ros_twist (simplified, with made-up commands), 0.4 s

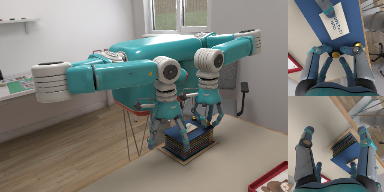R 354 -262 950, 0 1 -100, -2 100 1, 126, tips 0 -73 123, 72 0 123, 0 73 123, -72 0 123. L 380 -105 950, 1 0 -100, -94 -35 -1, 31, tips 0 22 123, 22 0 123, 0 -22 123, -22 0 123. Base. Camera 780 -653 1308, -76 55 -36, 61 79 -8

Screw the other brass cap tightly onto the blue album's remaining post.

right_twist: {linear: {x: 0.000, y: 0.000, z: 0.000}, angular: {x: 0.00, y: 0.00, z: 0.00}}
right_gripper: {position: 0.117}
right_thumb: {thumb_x: 0.000, thumb_y: 0.000, thumb_z: 0.000}
right_index: {index_x: 0.000, index_y: 0.000, index_z: 0.000}
right_middle: {middle_x: 0.000, middle_y: 0.000, middle_z: 0.000}
right_ring: {ring_x: 0.000, ring_y: 0.000, ring_z: 0.000}
left_twist: {linear: {x: -0.002, y: -0.001, z: 0.001}, angular: {x: -0.01, y: 0.00, z: 2.05}}
left_gripper: {position: 0.032}
left_thumb: {thumb_x: 0.000, thumb_y: 0.000, thumb_z: 0.000}
left_index: {index_x: 0.000, index_y: 0.000, index_z: 0.000}
left_middle: {middle_x: 0.000, middle_y: 0.000, middle_z: 0.000}
left_ring: {ring_x: 0.000, ring_y: 0.000, ring_z: 0.000}
cmd_vel: {linear: {x: 0.000, y: 0.000}, angular: {z: 0.000}}
